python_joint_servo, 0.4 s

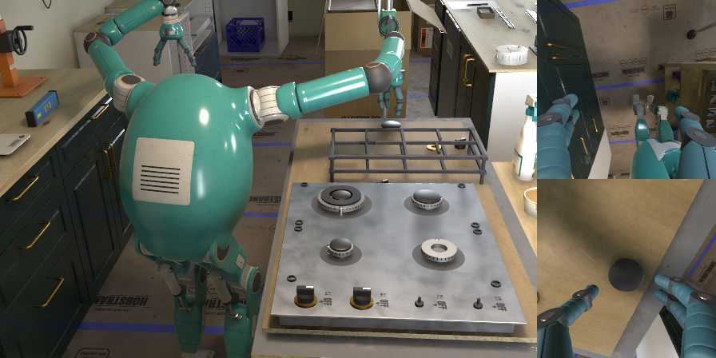R joints 83 102 -53 79 102 -94 -33, 476 -555 83, 0 0 -100, 81 58 0, 76, tips 0 -47 145, 12 46 146, -12 46 147. L joints 120 78 -54 104 -66 115 -29, 446 242 231, 0 1 -100, 0 -100 -1, 126, tips 0 75 145, 12 -74 147, -12 -74 147. Torso joints 387. Base. Camera -1595 -768 868, 85 28 -45, 29 -96 -5
right.servo_j([1.455, 1.777, -0.927, 1.387, 1.777, -1.646, -0.582])
right.gripper.move(0.076)
right.move_thumb(0.000, -0.047, 0.145)
right.move_index(0.012, 0.046, 0.146)
right.move_middle(-0.012, 0.046, 0.147)
left.servo_j([2.101, 1.361, -0.948, 1.813, -1.154, 2.008, -0.499])
left.gripper.move(0.126)
left.move_thumb(0.000, 0.075, 0.145)
left.move_index(0.012, -0.074, 0.147)
left.move_middle(-0.012, -0.074, 0.147)
torso.move(0.387)
base.move(0.000, 0.000, 0.000)

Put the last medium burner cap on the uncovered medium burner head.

right.servo_j([1.350, 1.773, -0.961, 1.422, 1.789, -1.501, -0.578])
right.move_index(0.012, 0.047, 0.147)
